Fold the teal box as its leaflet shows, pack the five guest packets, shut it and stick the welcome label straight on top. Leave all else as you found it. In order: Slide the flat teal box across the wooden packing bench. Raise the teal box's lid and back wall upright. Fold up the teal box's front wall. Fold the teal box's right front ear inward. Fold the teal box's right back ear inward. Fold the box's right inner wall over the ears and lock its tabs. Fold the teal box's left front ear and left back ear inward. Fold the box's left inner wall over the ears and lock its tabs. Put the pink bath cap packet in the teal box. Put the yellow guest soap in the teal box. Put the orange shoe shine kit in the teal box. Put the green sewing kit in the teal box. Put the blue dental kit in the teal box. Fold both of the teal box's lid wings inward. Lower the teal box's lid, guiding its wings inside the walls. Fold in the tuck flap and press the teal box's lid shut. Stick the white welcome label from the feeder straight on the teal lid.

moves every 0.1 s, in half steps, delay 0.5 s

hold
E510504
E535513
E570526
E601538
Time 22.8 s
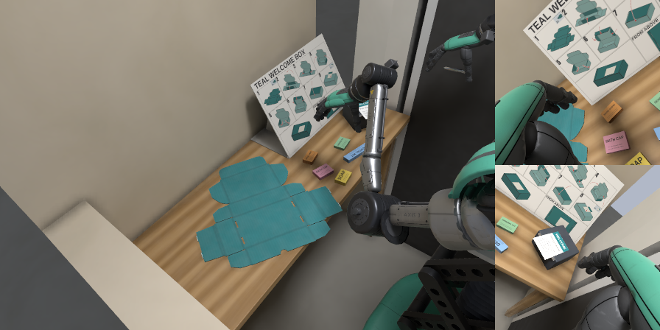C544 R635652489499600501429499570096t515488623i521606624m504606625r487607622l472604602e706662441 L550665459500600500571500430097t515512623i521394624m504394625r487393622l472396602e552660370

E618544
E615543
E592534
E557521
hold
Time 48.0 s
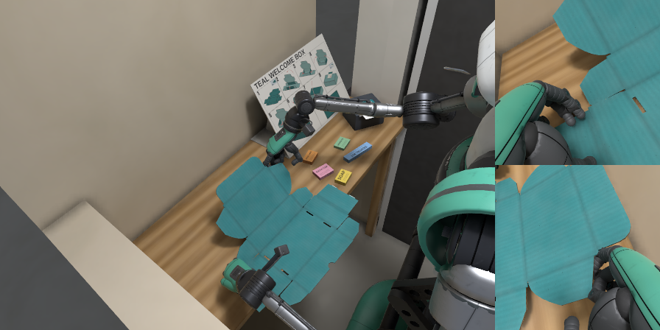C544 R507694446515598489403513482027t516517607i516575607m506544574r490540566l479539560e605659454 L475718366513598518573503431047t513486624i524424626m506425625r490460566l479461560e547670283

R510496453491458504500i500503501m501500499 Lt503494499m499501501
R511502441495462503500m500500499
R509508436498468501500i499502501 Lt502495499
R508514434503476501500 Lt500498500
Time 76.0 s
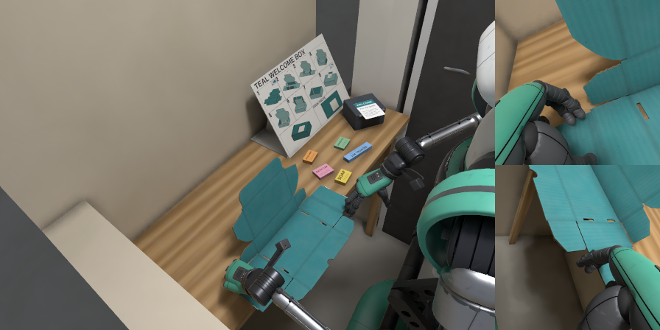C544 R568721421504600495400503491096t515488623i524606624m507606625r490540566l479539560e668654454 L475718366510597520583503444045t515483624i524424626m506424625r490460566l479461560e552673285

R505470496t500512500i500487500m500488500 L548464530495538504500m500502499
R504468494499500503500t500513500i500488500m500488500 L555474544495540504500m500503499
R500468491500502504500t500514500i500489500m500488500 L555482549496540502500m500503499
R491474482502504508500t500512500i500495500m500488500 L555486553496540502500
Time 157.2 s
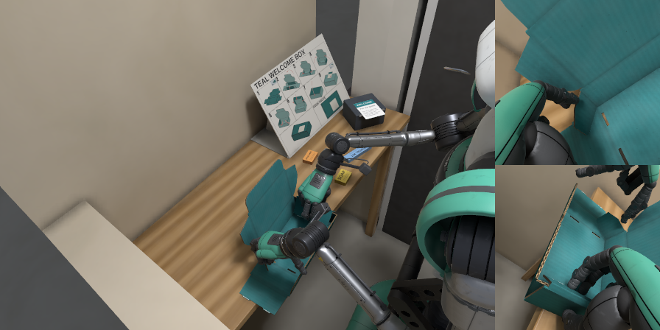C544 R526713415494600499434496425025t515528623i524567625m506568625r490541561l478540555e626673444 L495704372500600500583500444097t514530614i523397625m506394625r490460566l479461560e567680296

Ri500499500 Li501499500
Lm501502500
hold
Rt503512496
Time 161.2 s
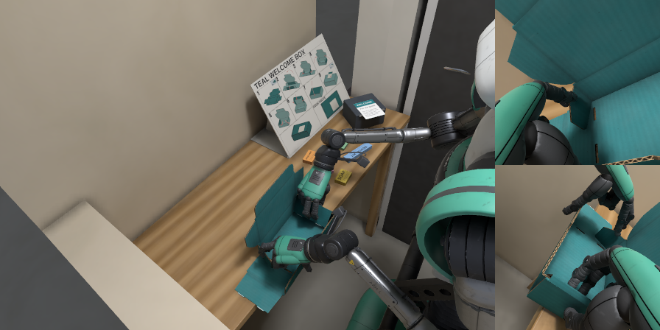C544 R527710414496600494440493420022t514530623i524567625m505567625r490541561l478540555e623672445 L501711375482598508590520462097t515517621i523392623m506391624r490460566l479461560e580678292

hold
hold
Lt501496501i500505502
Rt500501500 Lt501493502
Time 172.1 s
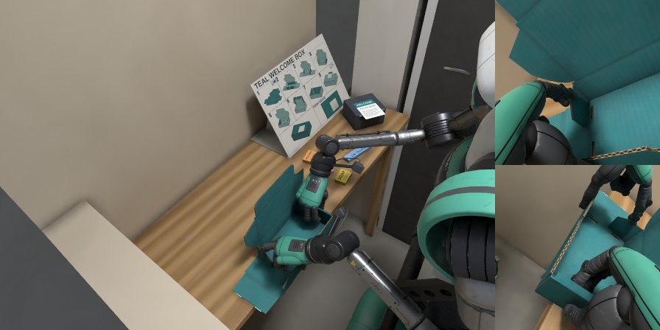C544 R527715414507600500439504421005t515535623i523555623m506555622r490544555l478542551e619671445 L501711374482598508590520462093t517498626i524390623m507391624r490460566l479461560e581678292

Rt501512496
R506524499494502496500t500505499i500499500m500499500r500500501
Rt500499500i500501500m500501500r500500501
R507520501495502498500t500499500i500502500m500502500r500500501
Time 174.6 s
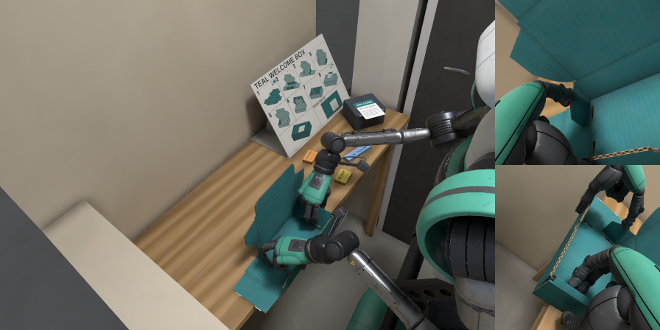C544 R528712414500600500439500421029t515525624i524570625m506570626r490541565l479539559e622672445 L501711374482598508590520462093t518499626i524391623m507391624r490460566l479461560e581678292

R500504500487500502500t500504500
R500504500487500504500t500499500i501500500
R500504500488502503500t500504499i500497500m500496499
R500506500493500499500t500506498i500496499m500495498r500500498l500501498
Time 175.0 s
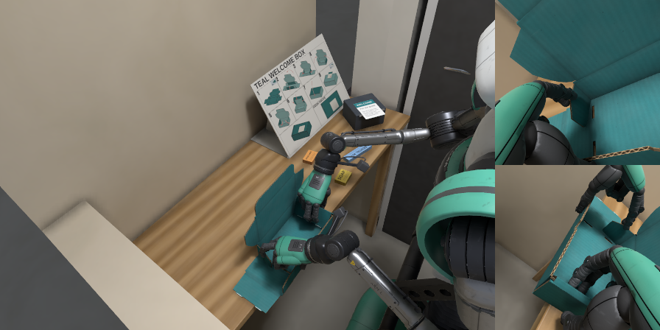C544 R528712414500600500439500421028t515526624i523569626m506569626r490541565l478539559e623672445 L501711374482598508590520462093t518499626i524391623m507391624r490460566l479461560e581678292

R500512500500500496500t501508498i500496499r500500497l501501498
R499516498504500494500t501508498i500496499m500495499l501500497
R499520498505500493500t501509498r500500498l501500498
R500522500505500491500t501510497m500496499r500500498l500500498
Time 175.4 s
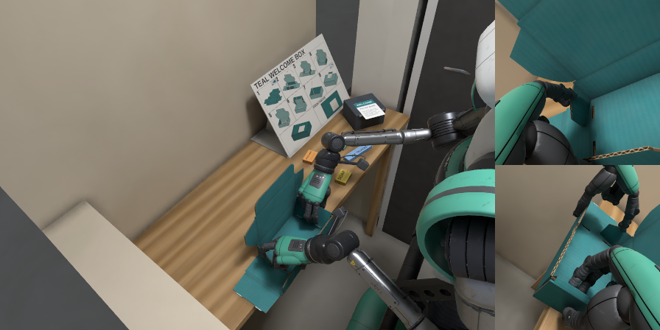C544 R528713413498600491439492421025t515529624i524570625m506569626r490541565l478539559e624672445 L501711374481598508590520462093t518499626i524391623m507391624r490460566l479461560e581678292

R500526500505500491500t501512497i499498500r500500498l500501498
R502530499505500491500t501513496
R502532499505500491500i499497499m500497499r500499500l500501498
R503530501503500492500t501515496i500497499m500496499r500499500
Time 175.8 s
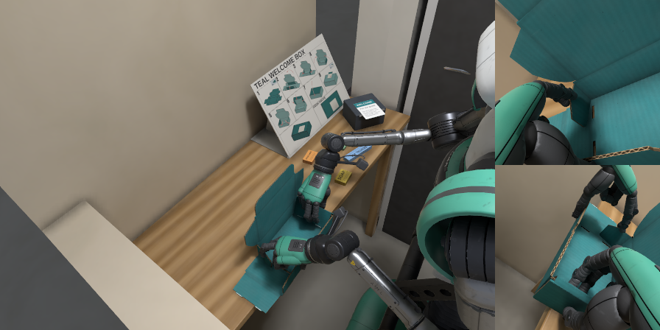C544 R527713413499600491439492421020t515531624i524566625m506566625r490542562l479540557e623672445 L501711374482598508590520462093t518499626i524390623m507391624r490460566l479461560e581678292

R503528501t501516495i500497499l500501498 Lt500495500
Rt501517495i500497499m500497499 Lt501493501
Rt501518494m500497499r500499501 Lt501492501
Rl500501499
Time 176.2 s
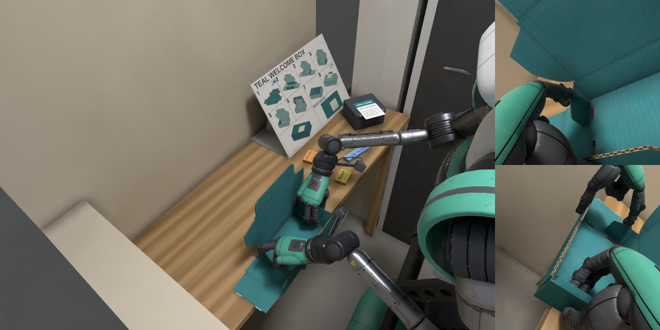C544 R527715413503600496439498421018t515531624i523564625m506563624r490543557l479540554e621672445 L501711374482598508590520462093t518498626i524390622m507391624r490460566l479461560e581678292

Rt502520493i500497499m499496499
R504516503493502499500t502521493
R504508505489504501500t502522492i499496499l501500500
R504500505487504504500t502523492i499496499m500496498
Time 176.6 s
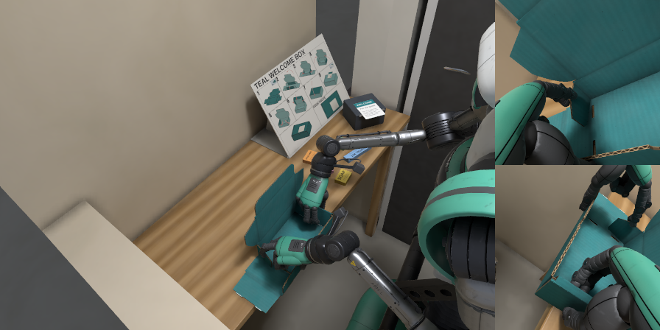C544 R527715413505600499440502420015t516531624i523562624m506561623r490544556l478541552e619672445 L501711374482598508590520462092t519497626i524390622m507391624r490460566l479461560e581678292

R504492505486504507500t502523491i499494498m500494497 Lt500497500
R504490505483504511500t501520492i499490497m500493497 Lt500498500
R504492505478504515500t501521492i499489497r500499500
R504496505477502516500t500519493i499488496
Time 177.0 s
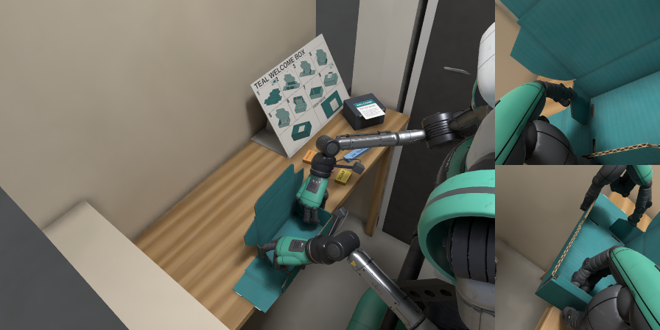C544 R527715413505600499440502420014t516531623i523561623m506560623r490544556l478542551e619672445 L501711374482598508590520462089t519494627i524390622m507391624r490460566l479461560e581678292

R503498505482502513500t500520492i499487496m500493498l500500499
R501504502488502508500t500521492
R500510500496500502500t499522491
R500514500t499521492i499489496m500495498
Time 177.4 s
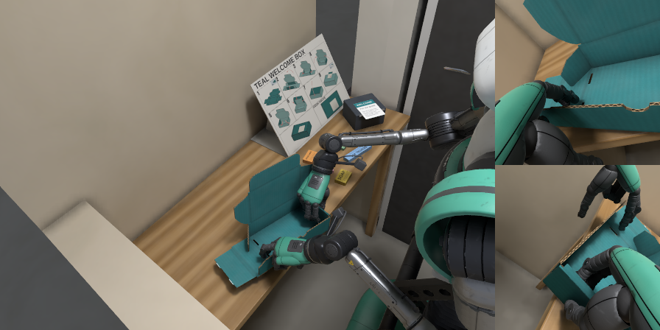C544 R528714414501600491438493421006t517539622i523562624m506557622r490543556l478542552e623672445 L501712374483598507591518462081t519489627i524397625m507392624r490460566l479461560e580678292

R498516501t498518492i499490496m500497498
R498518501498502496500t498515494i499492497m500498499
R498520501t497513495i499493497m500499499
R499522503500500496500t497512496i499494498m499500500r499500501
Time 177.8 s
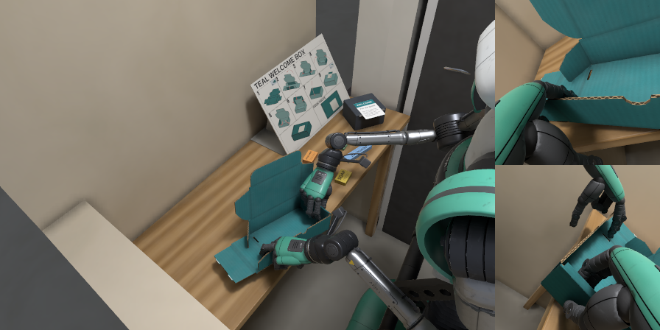C544 R528713414492598480439479424005t518538623i523560624m506556623r490544556l478542551e628673444 L501711374483598507591519462080t519489627i524397625m508392624r490460566l479461560e580678292

R501526502
Rt500513495i499497499m500499500
Rt500515495i499496499
Rt500516494m500498499
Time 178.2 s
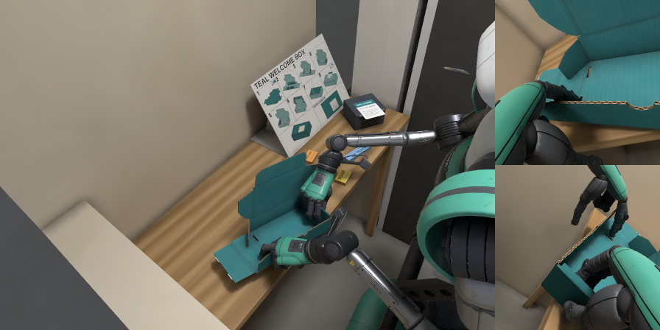C544 R528715414492598481439480423005t517537623i523560624m506555623r490543554l478542550e627673444 L501711374483598507591519462080t519489627i524397625m508391624r490460566l479461560e581678292

Rt500517494i500495498
hold
Rt500516494 L496488502t496510497i500508500m499509501
L496462502t496505497i500513500m499514501
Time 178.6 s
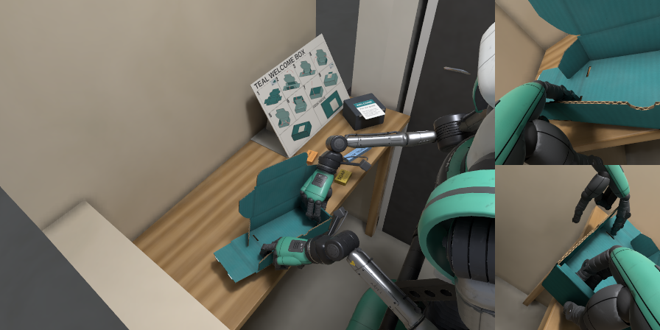C544 R528715414492598483439481423006t517537623i523559624m505556623r490543554l478542550e627673444 L502711374483598507591519462081t519489627i524397625m508391624r490460566l479461560e581678292

R499520503 L496436500499502498500t496501498i500513500m499515501
R498512501t500516493m500498499 L495420498501504497500t498492499i500512500m499513500
R497506499499500494500t500517493i499493498m500497499 L492430488501510493500t499495500i500512500m500513500
R496502497504500489500t500518493 L486454476502520486500t500496500i500506500m500512500
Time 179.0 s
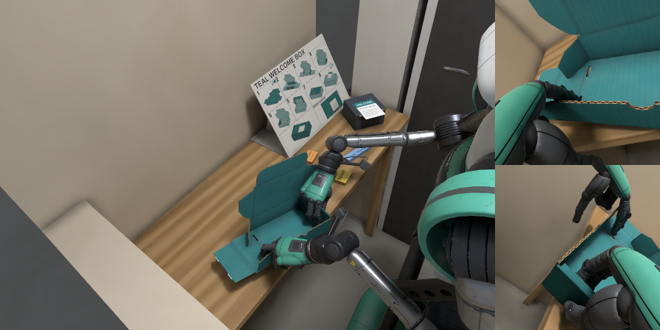C544 R528715414492598483439482423005t517537623i523559624m506555622r490543554l478542550e627673444 L501711374483598507591519462081t519489627i524397625m508390624r490460566l479461560e581678292

R496500495511498486500t500519492i499491497m500495498 L481478467504528480500t500501500i500501500m500506500
R496502495516498483500t500519493 L480490463506530479500t500495500i500501500m499500500r500500499l500500499
R501502502516498483500t500517494 L481496462507530479500t501489499i500505500m500501500r500500497l500500498
R511502513510502488500t499515494i498492497m500495498 L484498463507530479500t500499500i500502500m500502500r500501500l500501500
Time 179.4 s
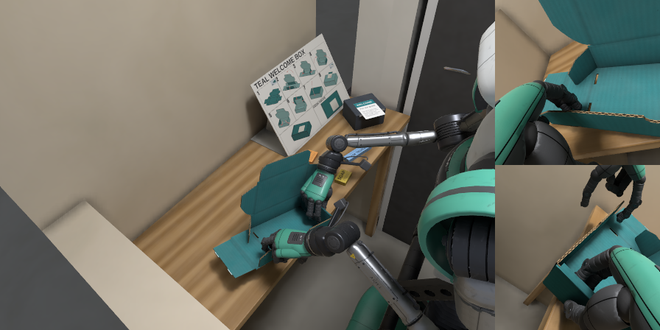C544 R528715414492598482439481423005t517538623i523560624m506556622r490543554l478542550e627673444 L501700374483598508590518461068t515491624i524412625m507407625r490460566l479461560e578679293

R519502520506504495500t499513495i499493498m500496498 L487498469506528481500t500499500i500502500r500500501l500500501
R520502523504506498500t499511496i499494499m500497499 L489498477504522485500t500504500i500499500m500504500
R521502525502506499500t499509497 L492498484504514489500t500502500
R519502526499506498500t499508497i499494498m500498499 Lm500502500
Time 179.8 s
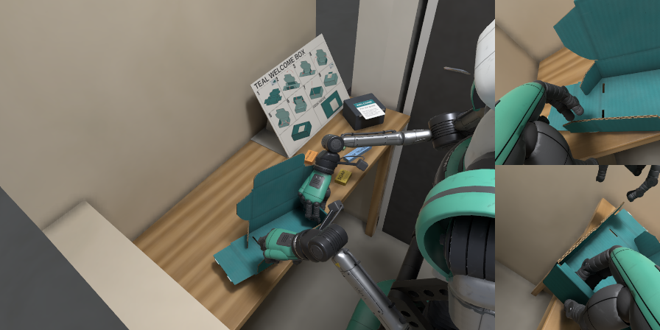C544 R528715414500599490438492422004t518539623i524561624m506556623r490544555l478542551e623672445 L499694368496599512584509447056t515488624i524418625m506416625r490460566l479461559e570677286

R516502519t499507497i499496498m500498499
R509502509502502499500t499506498i499497499m500499500
Rt499505498
R501502502t499509497i500496499m500497499
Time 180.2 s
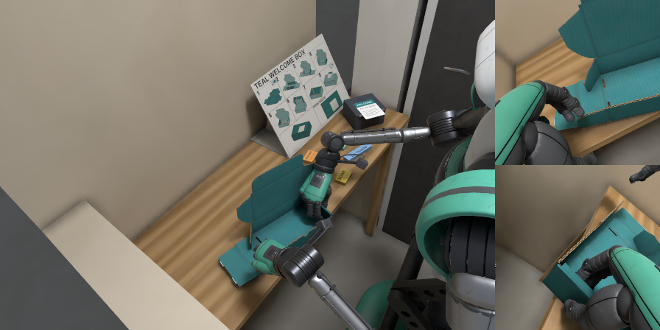C544 R531715418505600495436500423005t517539623i524561625m506557623r490544555l478542551e625671447 L496694361512598515573501431050t515484624i524421625m506420625r490460566l478461560e562672279

Ri500494499
Rt499510497 L501500502500502500500
R502502504498496501500t499509497 L503498510498510501500
R503502505498494501500t499508497i499495498 L506496522495518504500
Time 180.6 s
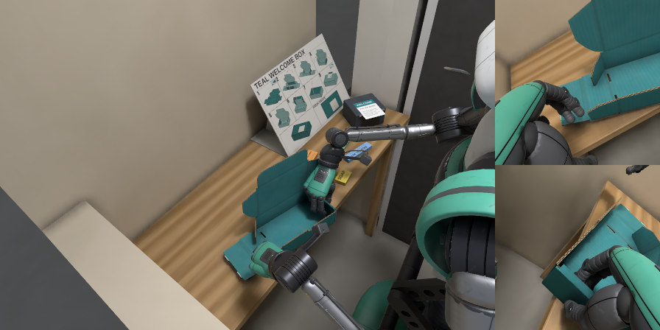C544 R533715421505600496434500425006t517538623i523561625m506557624r490544555l478542551e628671448 L496693361514598515572501430050t515485624i524420625m506421625r490460566l478461560e562672279

R504502507500490500500t499506498i499496498m500499499 L510496533495526507500
R505502506500488500500t499505499i499497499m500499500 L512496539495532509500
R506502508500484500500t499504499i500497499r500499501l500500501 L514494542494536510500
R506502508498482501500t499506498i500496499m499498499 L517494543495538512500
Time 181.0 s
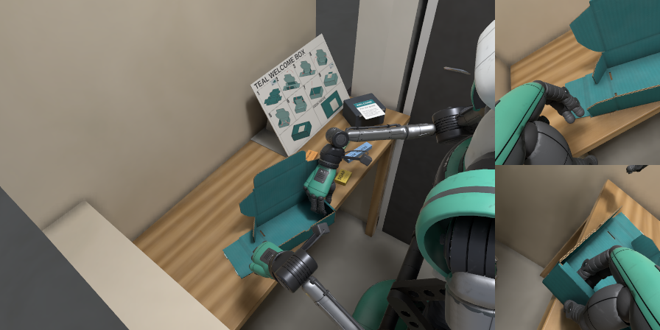C544 R533715421505600496434501425005t517538623i524561625m506556623r490544555l478542551e628671448 L496694361514598515572501430050t515485624i524420625m506421625r490460566l478461560e562672279

R507502510500480500500 L517494543496538511500
R507502510499480498500t499505498l501500500 L514496542495538509500
R506502508499482498500m500499500 L514498542495538509500
R504502507500484500500 L516502541498538510500
